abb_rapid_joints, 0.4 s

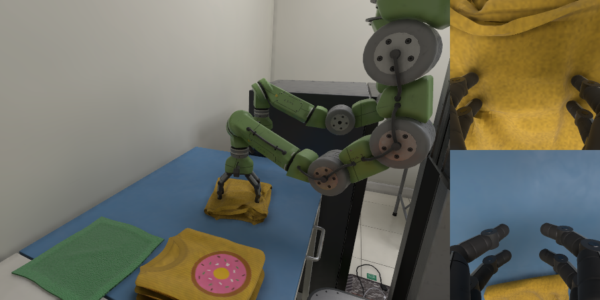R joints -2 -19 74 60 118 151 -61, 500 -185 95, 0 0 -100, -100 0 0, 37, tips 19 -26 146, 18 27 147, -18 26 147, -18 -26 147. L joints -17 -10 47 74 125 142 -24, 485 81 23, 1 0 -100, 97 25 1, 112, tips 18 64 147, 18 -64 146, -18 -64 147, -18 63 147. Torso joints 696. Base. Camera 182 823 488, 40 -85 -35, -90 -43 -1
T_ROB_R: MoveAbsJ [-1.7,-18.6,73.7,60.0,117.8,150.5,-60.6], vmax, fine, tool0;
T_ROB_R: g_MoveTo 36.7;
T_ROB_R: Set_thumb [18.6,-26.2,146.4];
T_ROB_R: Set_index [18.4,26.6,146.5];
T_ROB_R: Set_middle [-18.4,26.1,146.7];
T_ROB_R: Set_ring [-18.4,-26.1,146.6];
T_ROB_L: MoveAbsJ [-16.7,-9.8,47.0,74.0,124.6,141.6,-24.1], vmax, fine, tool0;
T_ROB_L: g_MoveTo 111.7;
T_ROB_L: Set_thumb [18.2,63.7,146.9];
T_ROB_L: Set_index [18.4,-64.0,146.4];
T_ROB_L: Set_middle [-18.4,-64.1,146.6];
T_ROB_L: Set_ring [-18.4,63.5,146.7];
Set_torso [696.2];
Set_base [0.0,0.0,0.0];

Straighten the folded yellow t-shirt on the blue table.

T_ROB_R: Set_thumb [18.6,-26.1,146.4];
T_ROB_R: Set_index [18.4,26.4,146.6];
T_ROB_R: Set_middle [-18.4,26.7,146.7];
T_ROB_R: Set_ring [-18.4,-26.7,146.6];
T_ROB_L: MoveAbsJ [-15.7,-13.9,46.5,79.6,122.4,144.1,-11.4], vmax, fine, tool0;
T_ROB_L: g_MoveTo 112.5;
T_ROB_L: Set_thumb [19.0,63.7,146.2];
T_ROB_L: Set_index [18.4,-64.8,146.3];
T_ROB_L: Set_middle [-18.4,-64.6,146.6];
T_ROB_L: Set_ring [-18.4,63.0,147.4];
Set_base [0.0,0.1,0.0];
